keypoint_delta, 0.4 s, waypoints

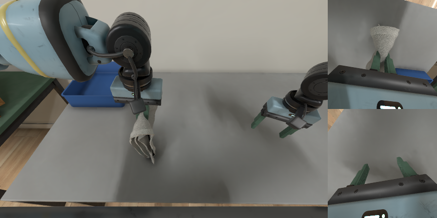R 369 382 242, 0 100 0, -91 0 42, 80. L -63 293 233, -3 100 1, -100 -4 6, 12. Base. Head 0 49. Camera 520, 0 75 66, 100 0 0

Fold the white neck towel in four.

R500500500 L478468510500499508487500501 B500500500 E500499
